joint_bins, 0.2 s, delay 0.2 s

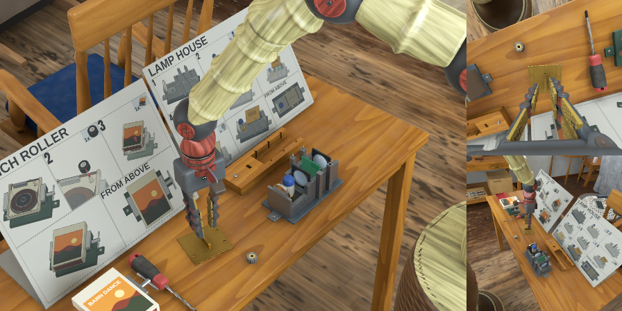R joints -23 28 32 87 0 33 35, 575 228 64, 1 0 -100, 22 98 0, 24. Torso joints 243. Base. Camera -282 883 1206, 56 -49 -67, -68 -73 -4

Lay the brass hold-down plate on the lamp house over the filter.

128 133 130 125 128 123 128 0 128 128 128 128
